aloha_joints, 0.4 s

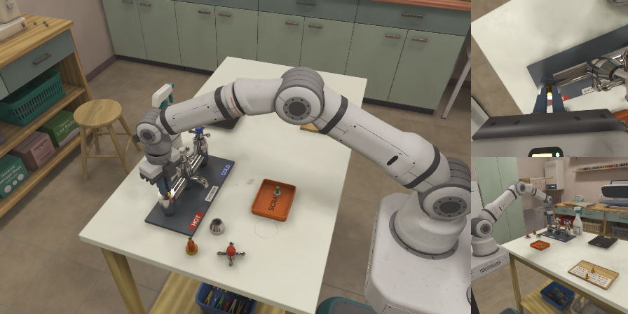R joints -8 55 62 0 63 -155, 751 101 115, 1 0 -100, -29 -96 0, 9. Torso joints 580. Base. Camera 279 728 900, 28 -70 -66, -93 -36 -1
[-0.144, 0.954, 1.082, 0.002, 1.098, -2.706, 0.08, 0.580, 0.000, 0.000, 0.000]

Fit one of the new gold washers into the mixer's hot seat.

[-0.144, 0.956, 1.086, 0.002, 1.092, -2.706, 0.22, 0.580, 0.000, 0.000, 0.000]
